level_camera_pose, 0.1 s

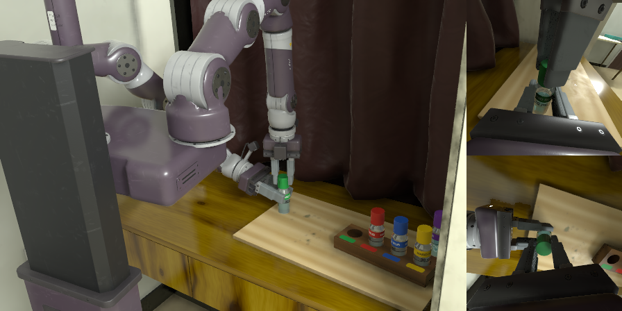R 94 656 1247, 0 100 0, 97 0 -23, 29. L 95 704 1246, 78 26 -56, -58 0 -81, 33. Base. Camera 770, -3 42 91, 100 6 0
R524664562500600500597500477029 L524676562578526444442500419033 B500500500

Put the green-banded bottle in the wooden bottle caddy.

R523664562500600500597500474023 L524676562580526445444500417027
